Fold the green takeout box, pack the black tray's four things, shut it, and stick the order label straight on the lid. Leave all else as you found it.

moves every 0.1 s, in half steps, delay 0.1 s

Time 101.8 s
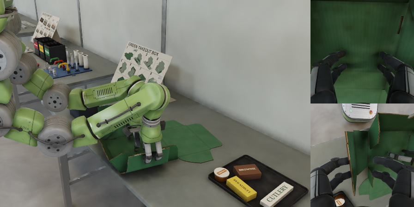C525 R488655476490596526463472589046t519468631i518531631m482531631r482469631e425618440 L477679528501600500461500592080t518548647i518452647m482452646r482549647e401627526

R479482567508498504500e496494515 Li500498501
R478490569511500505500
R478496569511500505500
R479506567512500506500
R485508552511500505500
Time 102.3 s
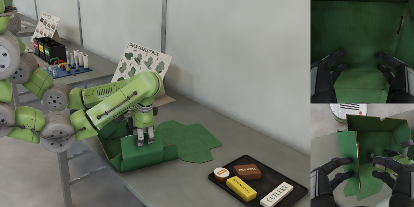C525 R481649493487594532464465587046t519469630i518531631m482531631r482469631e424618445 L477679529501600500461500592081t518548647i518451646m482452646r482548646e401626526

R506504498503500500500
R528496446493500497500
R537500420488500496500
R539508416487500495500t499500501 Li500500502
R539518416487500495500 Lr500488502
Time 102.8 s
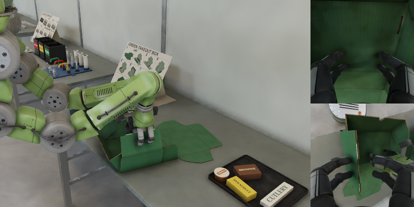C525 R482649490487594532464465587045t519469630i518531631m482531631r482469631e424618444 L477679529501600500461500592081t518548647i518451646m482452646r482548646e401626526

R539524421488500496500e500480483 Le493510500
R537526427490500497500t501500500 Li500500502r500488502
R530524439
R522518458
R514512475
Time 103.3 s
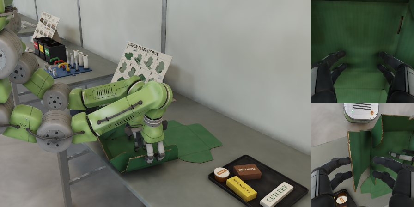C525 R491654469490596525463473589046t518469631i518531631m482531631r482469631e425615439 L477679528501600500461500592080t518548647i518452646m482452646r482548646e401627526

hold
hold
hold
hold
R506502501
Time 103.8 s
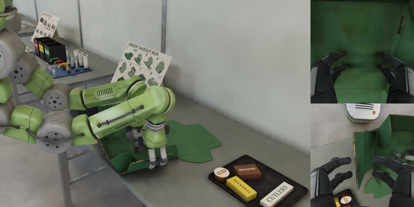C525 R492655466490597524463474589046t519469631i518531631m482531631r482469631e426615438 L477679528501600500461500592080t518548647i518452646m482452646r482549647e401627526

R507502503
Li500499502
hold
hold
R528474519499500498500
R555452537499500496500
